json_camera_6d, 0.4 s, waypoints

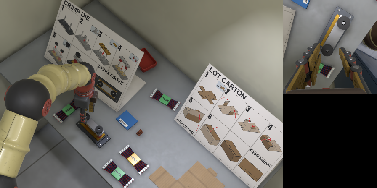R -211 76 1800, -6 51 86, -24 83 -51, 42. Base. Camera 2489, 6 -51 -86
{"arm": {"position": [-0.211, 0.076, 1.800], "rotation": [0.970, 0.233, -0.072, -0.237, 0.826, -0.512], "gripper": 0.042}, "base": [0.000, 0.000, 0.000]}

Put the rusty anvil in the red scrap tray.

{"arm": {"position": [-0.204, 0.090, 1.783], "rotation": [0.943, -0.253, 0.217, 0.328, 0.820, -0.469], "gripper": 0.020}, "base": [0.000, 0.000, 0.000]}
